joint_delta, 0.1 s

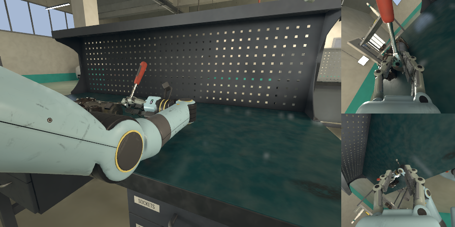R joints 109 -11 30 23 -107 -108, 700 -25 371, 28 40 -87, -69 -55 -47, 34. L joints 58 -1 41 -91 -91 -139, 657 456 75, 0 100 0, 68 0 -73, 26. Torso joints 274. Head 26 16. Camera 166 41 214, 87 42 -27, 44 -90 0

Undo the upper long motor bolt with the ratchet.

R501500498500501500500 L501500495501500781492
